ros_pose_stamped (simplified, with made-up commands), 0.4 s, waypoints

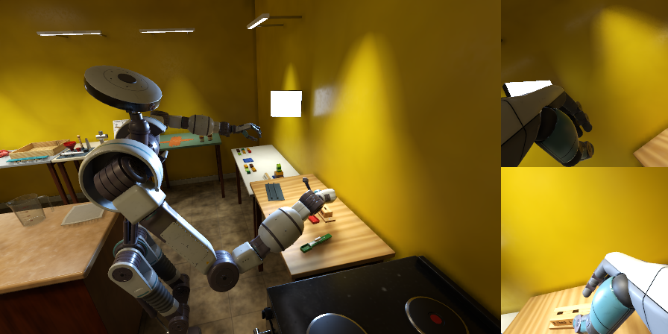R 840 -10 172, 10 85 -52, 99 -11 1, 22, tips 21 29 153, 22 87 155, 9 54 93. L 690 668 303, 70 -13 -70, -69 12 -71, 18, tips 21 -39 154, 33 -77 155, 9 -77 154. Base. Camera 295 -958 818, 18 89 -41, 97 -22 -5
right_pose: {position: {x: 0.8395, y: -0.0098, z: 0.1725}, orientation: {x: -0.647, y: -0.584, z: -0.369, w: 0.322}}
right_gripper: {position: 0.0216}
right_thumb: {thumb_x: 0.0215, thumb_y: 0.0288, thumb_z: 0.1529}
right_index: {index_x: 0.0222, index_y: 0.0873, index_z: 0.1550}
right_middle: {middle_x: 0.0090, middle_y: 0.0543, middle_z: 0.0927}
left_pose: {position: {x: 0.6904, y: 0.6679, z: 0.3034}, orientation: {x: -0.592, y: 0.707, z: -0.296, w: 0.248}}
left_gripper: {position: 0.0180}
left_thumb: {thumb_x: 0.0209, thumb_y: -0.0388, thumb_z: 0.1537}
left_index: {index_x: 0.0334, index_y: -0.0771, index_z: 0.1549}
left_middle: {middle_x: 0.0089, middle_y: -0.0773, middle_z: 0.1541}
base: {forward: 0.0000, left: 0.0000, turn_left: 0.000}

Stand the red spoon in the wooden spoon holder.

right_pose: {position: {x: 0.8248, y: 0.0722, z: 0.1054}, orientation: {x: -0.627, y: -0.663, z: -0.275, w: 0.302}}
right_thumb: {thumb_x: 0.0218, thumb_y: 0.0290, thumb_z: 0.1530}
right_index: {index_x: 0.0223, index_y: 0.0874, index_z: 0.1546}
right_middle: {middle_x: 0.0090, middle_y: 0.0543, middle_z: 0.0928}
left_pose: {position: {x: 0.6905, y: 0.6674, z: 0.3039}, orientation: {x: -0.592, y: 0.707, z: -0.297, w: 0.248}}
left_gripper: {position: 0.0185}
left_index: {index_x: 0.0333, index_y: -0.0770, index_z: 0.1549}
left_middle: {middle_x: 0.0089, middle_y: -0.0772, middle_z: 0.1542}
